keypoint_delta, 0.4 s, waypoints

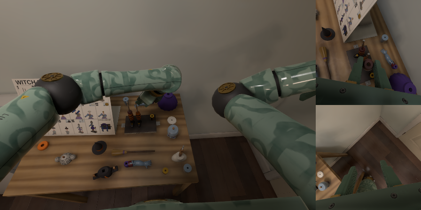R 458 306 257, 16 94 29, 89 -1 -46, 52. L -74 459 388, -52 81 27, 45 -1 89, 24. Base. Head -3 52. Camera 680, 0 79 61, 100 0 0

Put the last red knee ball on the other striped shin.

R500500500 L474509513490500478511499520 B500500500
